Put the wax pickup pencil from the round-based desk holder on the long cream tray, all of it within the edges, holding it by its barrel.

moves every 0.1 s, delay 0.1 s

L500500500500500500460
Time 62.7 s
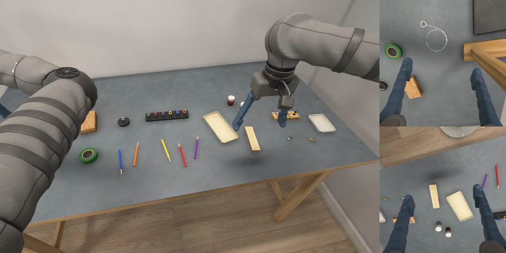C547 R551609354500600500401500489124e617545303 L358615354500600500401500511124e438564335

R505499499 L502500501500502500460
R514497496 L505500503500505500460
R528495493 L511499507500510499460
R541492489 L516498510500515498460
R550490487 L520498513500519498460
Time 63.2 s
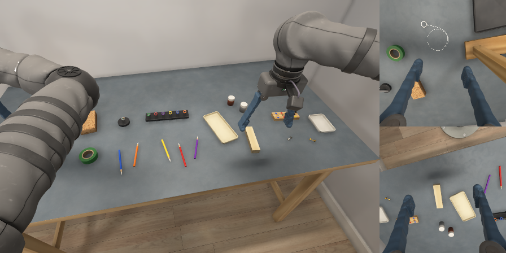C547 R558607352500600500401500489124e623544298 L361615356501600500402501521073e440562336

R552489486 L523498514501521498500
R545491488 L524499514501522498500
R535494491 L525499515501523498500
R522496494 L524499515500523498500
L524500515500523498500
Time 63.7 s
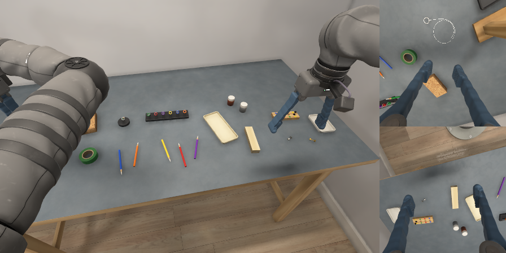C547 R576604347500600500401500489124e633544286 L371614362504600500414503552044e447558336

L524499515500523498500
L524500514500523498500
L524500514500523498500
L524500514501523498500
L524501514501523497500
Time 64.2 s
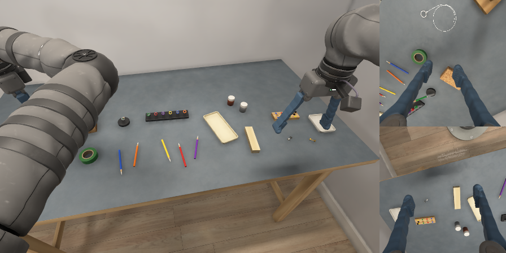C547 R577603347500600500401500489124e634544286 L382614369507600498440505580044e453554335

L524501515501523497500
L524501515500523498500
L523501514500522498500
L523502514500523498500
L523502514501523498500
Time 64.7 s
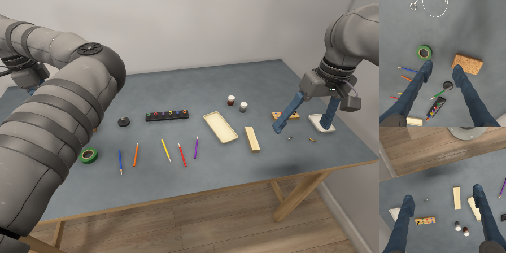C547 R577603347500600500401500489124e634544286 L392614374509600496467507594044e458551335

L524503514501523498500
L524502513501522498500
L523503513500523498500
L522504513500523498500
L522505513500523497500
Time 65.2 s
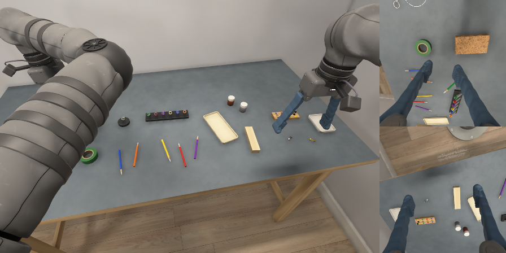C547 R577603347500600500401500489124e634544286 L403616381510599493505507600044e461549334

L523505513501522497500
L523505514501523497500
L523505513501523498500
L522506513501523498500e504496499
L522507512501523498500e503496499
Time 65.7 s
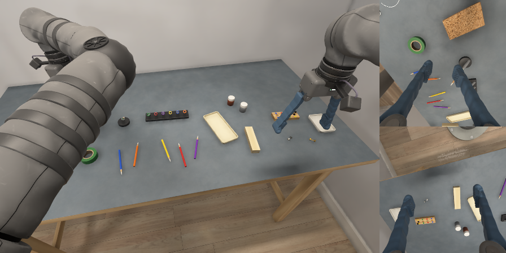C547 R577603347500600500401500489124e634544286 L411618386511599490535505593044e463548333

L522508512500523498500
L521509512500523498500
L521509512501522498500
L521510512501522497500
L521511512501523497500
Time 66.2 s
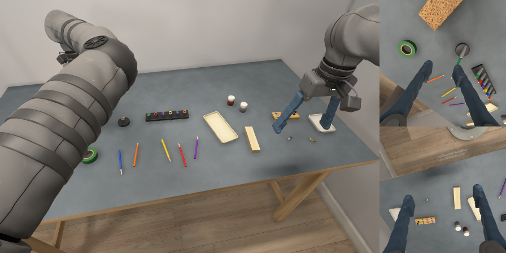C547 R577603347500600500401500489124e634544286 L421622391510599487565503576044e464548333

L520513511501523498500
L519514510501522498500
L518513510501520498500
L515511508500517498500
L511509506500512499500
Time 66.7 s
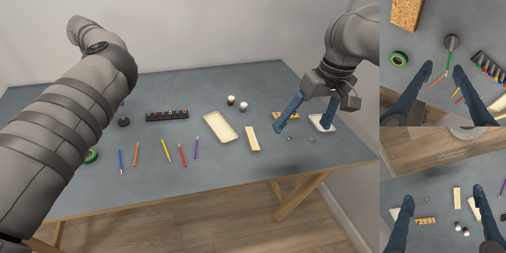C547 R577603347500600500401500489124e634544286 L429627396509598484585501552044e463551333

L507506503500508499500
hold
hold
hold
L501507501501498500500
L503514501501497500500
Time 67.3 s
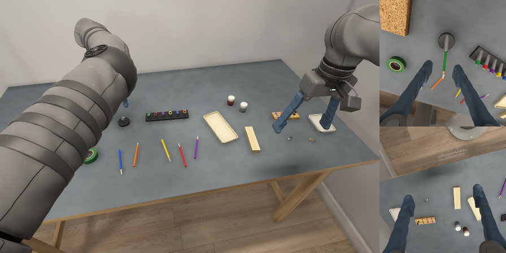C547 R577603347500600500401500489124e634544286 L431629396509598484589500546044e462552333

L504522500501496501500
L504525499501496501500
L503526498
L502523498501498500500
L502519498
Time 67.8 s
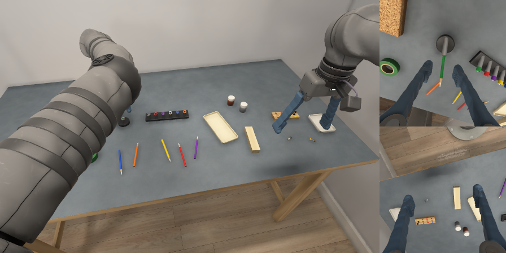C547 R577603347500600500401500489124e634544286 L432638396508599485586500550044e464558333

L502515498
L501510499
hold
hold
L500500500500500500460
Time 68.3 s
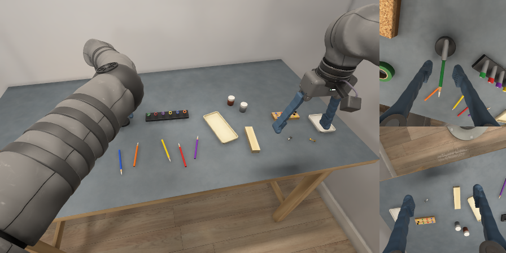C547 R577603347500600500401500489124e634544286 L433643396509599486586500551044e464560333

L500500500500500500460
L500500500500500500460
hold
hold
L500500500500500500474
hold
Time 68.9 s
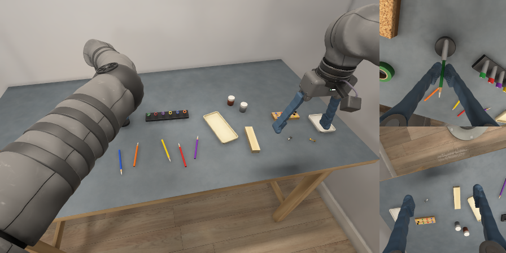C547 R577603347500600500401500489124e634544286 L433643396509599486586500551005e464560333

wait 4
Le502511498
Le503521497
L500500500e503528496
Le501528495
Le499528495
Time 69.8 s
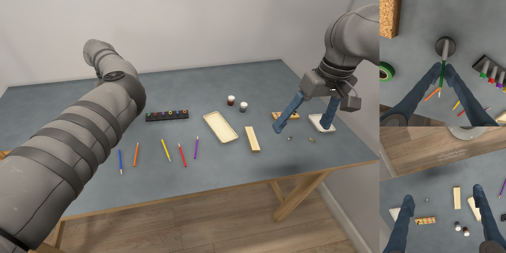C547 R577603347500600500401500489124e634544286 L432643396508599486586500551005e465568331

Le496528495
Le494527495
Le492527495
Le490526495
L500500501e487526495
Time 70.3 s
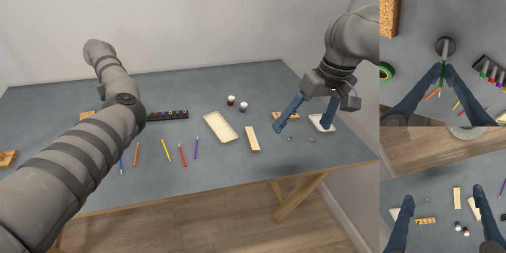C547 R577603347500600500401500489124e634544286 L432643396508599486586500551005e463579329

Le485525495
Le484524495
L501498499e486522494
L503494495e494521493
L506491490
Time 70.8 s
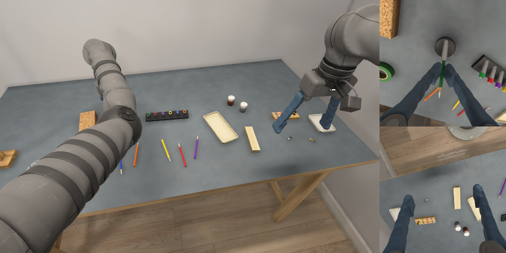C547 R577603347500600500401500489124e634544286 L432643395508599486586501551006e458588327

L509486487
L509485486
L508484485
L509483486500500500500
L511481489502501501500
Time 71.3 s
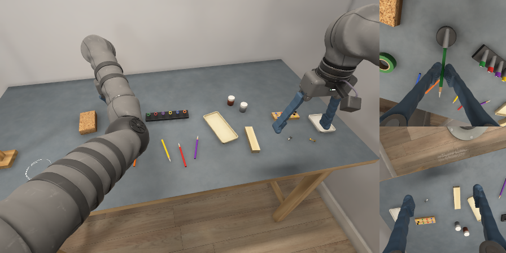C547 R577603347500600500401500489124e634544286 L436637390509599487586499551006e467588325

L513481495505502501500
L516482510510503502500
L518485524514504503500
L522488534518505503500e499522490
L528490538521506503500e497527488
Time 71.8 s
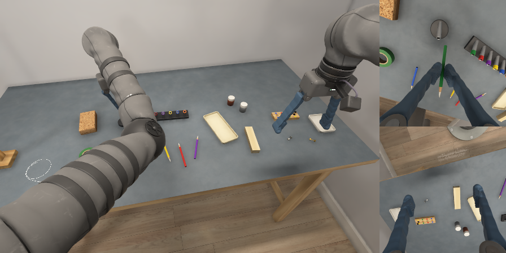C547 R577603347500600500401500489124e634544286 L442629393506600499588496547005e474589322

L536491537523506502500e495533484
L545492534523506502500e495534482
L554494527521505501500e496534480
L562496518518505501500e498530480
L566498509514504500500e499526481
